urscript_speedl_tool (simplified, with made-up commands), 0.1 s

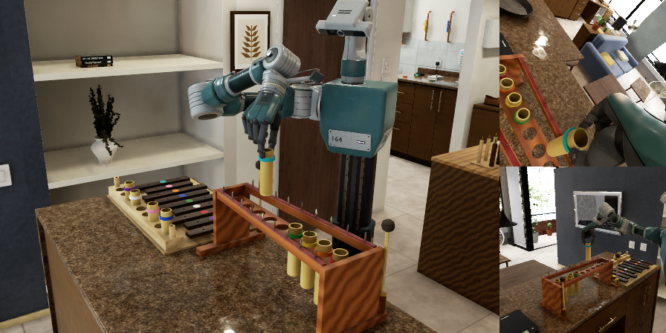R 43 329 1101, 1 100 1, -49 1 -87, 16, tips 15 25 124, 15 66 125, 6 45 63, -10 42 56, -22 42 51. Base. Camera 663, 0 32 95, 100 -1 0

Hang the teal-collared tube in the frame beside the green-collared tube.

speedl(in_tool([0.158, 0.057, 0.080, 0.05, -0.04, -0.17]), a=5)
rq_move(254)
set_thumb([0.000, 0.000, 0.000])
set_index([0.000, 0.000, 0.000])
set_middle([0.000, 0.000, 0.000])
set_ring([0.000, 0.000, 0.000])
set_little([0.000, 0.000, 0.000])
set_base([0.000, 0.000, 0.00])
